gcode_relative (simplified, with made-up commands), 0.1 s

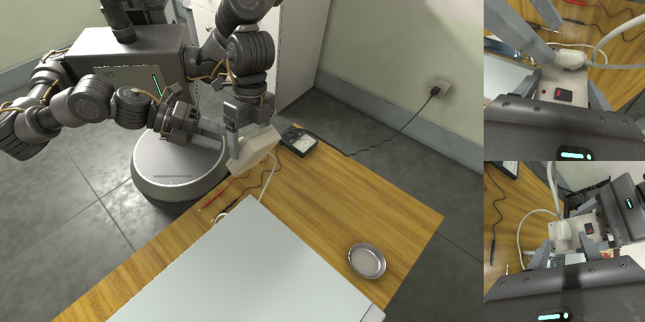R 415 315 333, 8 90 -43, 11 42 90, 55. L 440 387 333, 31 -3 -95, -65 72 -24, 84. Camera 821 406 801, -58 -6 -81, -3 100 -6

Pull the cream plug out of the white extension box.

T1 G91 G1 X0.5 Y7.8 Z-4.0
T2 G91 G1 X0.0 Y0.0 Z0.0 A0.0 B0.0 C0.0 S73.6
